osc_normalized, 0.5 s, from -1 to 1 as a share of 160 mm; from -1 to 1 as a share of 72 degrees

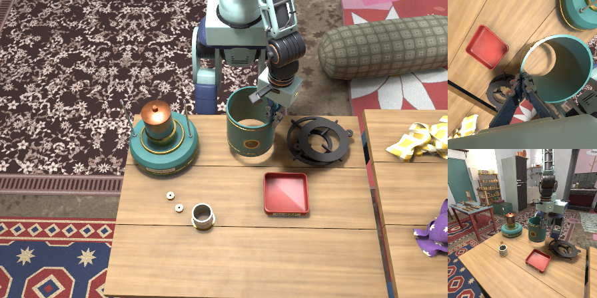R 378 100 191, -1 -2 -100, -54 -84 2, 2. Base. Camera 1042 11 1134, -51 -4 -86, -4 100 -3

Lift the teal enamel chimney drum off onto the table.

[0.003, -0.001, -0.248, 0.000, 0.000, 0.000, 1.00, 0.000, 0.000, 0.000]
